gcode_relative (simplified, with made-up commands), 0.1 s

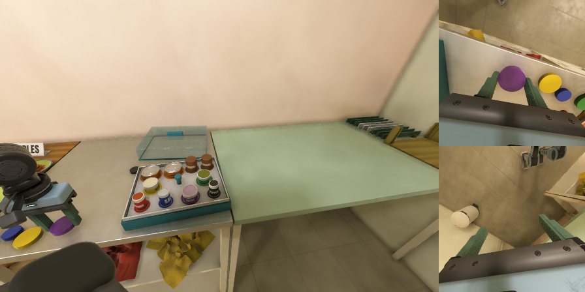R 339 -369 337, 0 0 -100, 0 100 0, 110. L 216 540 43, 0 0 -100, -69 72 0, 54. Base. Head 30 32. Camera 212 44 450, 74 42 -53, 49 -87 0

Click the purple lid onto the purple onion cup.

T2 G91 G1 X12.9 Y-12.7 Z14.7 A0.0 B0.0 C0.0 S45.9
